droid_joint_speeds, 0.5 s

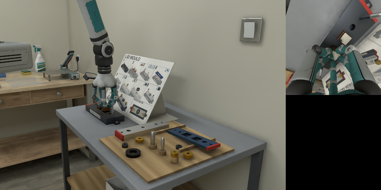R joints 10 48 109 7 19 27, 551 -77 65, 6 3 -100, 73 -68 3, 24, tips 0 -19 146, 21 -5 146, 12 17 146, -12 17 146, -19 -5 145. Torso joints 841. Base. Camera -347 -787 413, 84 48 -26, 50 -87 1

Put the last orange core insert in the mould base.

[0.00, 0.03, 0.00, -0.03, -0.04, 0.03, 0.94, 0.002, 0.000, 0.001, -0.001, 0.001, 0.000, 0.003, -0.001, 0.000, 0.000, 0.000, 0.000, -0.002, 0.001, 0.002, 0.000, 0.000, 0.000, 0.000]
